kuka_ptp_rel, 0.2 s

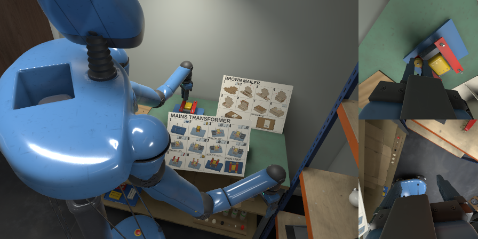R joints 3 27 81 0 -108 -3, 591 -241 921, 0 0 -100, 0 -100 0, 94. L joints 36 43 61 0 -104 -34, 559 567 968, 1 0 -100, 5 -100 0, 22. Torso joints 723. Base. Camera -17 -650 1936, 31 69 -65, 93 -38 4

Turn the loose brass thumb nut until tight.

R: PTP_REL {A1 -0.03, A2 0.10, A3 -0.22, A4 -0.02, A5 0.08, A6 0.03}
L: PTP_REL {A1 -0.09, A2 0.41, A3 -0.86, A4 -0.29, A5 0.24, A6 -23.21}
L: GRIP(0.0)
